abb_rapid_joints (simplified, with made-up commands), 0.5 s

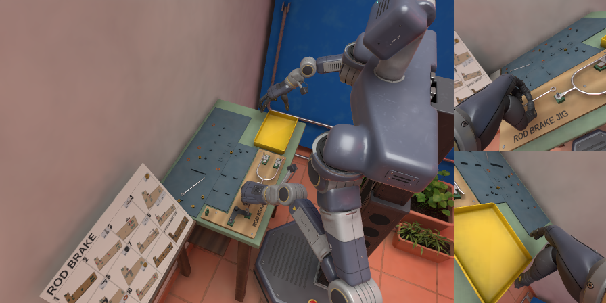R joints 106 73 -116 111 76 -38 -19, 359 -341 66, 0 0 -100, 91 42 0, 96, tips 15 -12 123, 24 106 124, 6 107 125, -10 40 66, -22 39 60. L joints -57 -46 15 131 -18 -49 58, 294 124 47, 11 -19 -98, -99 3 -12, 0, tips 19 -38 106, 20 -53 108, 7 -45 62, -10 -43 56, -22 -42 51. Torso joints 656. Base. Camera 138 705 1005, 26 -59 -76, -92 -39 0
T_ROB_R: MoveAbsJ [106.3,72.8,-115.9,111.0,75.6,-37.7,-19.5], v10, fine, tool0;
T_ROB_R: g_MoveTo 96.0;
T_ROB_R: Set_thumb [15.0,-12.3,122.9];
T_ROB_R: Set_index [23.7,106.0,124.1];
T_ROB_R: Set_middle [6.0,106.6,125.3];
T_ROB_R: Set_ring [-9.8,39.8,65.6];
T_ROB_R: Set_little [-21.7,38.7,59.9];
T_ROB_L: MoveAbsJ [-56.6,-46.0,15.0,130.6,-18.3,-49.1,58.4], v10, fine, tool0;
T_ROB_L: g_MoveTo 0.0;
T_ROB_L: Set_thumb [18.7,-38.5,105.9];
T_ROB_L: Set_index [19.5,-52.6,107.8];
T_ROB_L: Set_middle [6.6,-45.2,62.3];
T_ROB_L: Set_ring [-10.0,-43.1,56.0];
T_ROB_L: Set_little [-22.0,-41.8,50.7];
Set_torso [656.3];
Set_base [0.0,0.0,0.0];

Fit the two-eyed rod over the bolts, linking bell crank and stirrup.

T_ROB_R: Set_thumb [15.0,-12.5,123.3];
T_ROB_R: Set_index [23.7,106.2,124.7];
T_ROB_R: Set_middle [6.0,106.7,125.3];
T_ROB_R: Set_ring [-9.8,39.8,65.0];
T_ROB_R: Set_little [-21.5,38.8,60.0];
T_ROB_L: MoveAbsJ [-52.8,-46.1,10.3,128.1,-25.0,-45.4,62.6], v40, fine, tool0;
T_ROB_L: g_MoveTo 0.4;
T_ROB_L: Set_thumb [18.9,-45.5,101.9];
T_ROB_L: Set_index [21.0,-45.9,103.9];
T_ROB_L: Set_middle [6.6,-44.9,62.6];
T_ROB_L: Set_ring [-10.2,-42.5,55.8];
T_ROB_L: Set_little [-21.5,-41.4,51.0];
Set_base [-0.1,0.1,0.0];
